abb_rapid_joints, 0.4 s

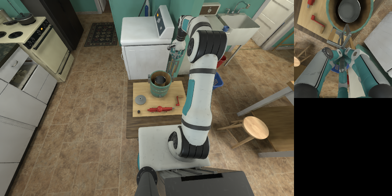R joints 9 42 68 0 70 13, 716 -104 462, 1 0 -100, 92 -38 1, 3, tips 0 -9 146, 7 -2 147, 4 7 147, -7 9 147, -12 -4 146. Torso joints 869. Base. Camera 11 181 1039, 50 -4 -86, -8 -100 0
MoveAbsJ [9.2,41.6,68.0,0.3,69.6,13.2], vmax, fine, tool0;
g_MoveTo 3.4;
Set_thumb [0.0,-9.4,146.4];
Set_index [7.5,-2.3,146.7];
Set_middle [4.3,7.4,146.5];
Set_ring [-6.7,8.9,146.5];
Set_little [-11.5,-3.8,146.0];
Set_torso [869.1];
Set_base [0.0,0.0,0.0];

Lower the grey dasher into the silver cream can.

MoveAbsJ [2.0,39.0,76.2,0.5,64.1,24.5], vmax, fine, tool0;
g_MoveTo 11.1;
Set_thumb [0.0,9.1,134.5];
Set_index [-13.0,0.8,133.2];
Set_middle [-12.4,-11.8,128.6];
Set_ring [8.3,-11.0,128.9];
Set_little [10.7,5.0,129.9];
Set_base [0.0,0.1,0.0];
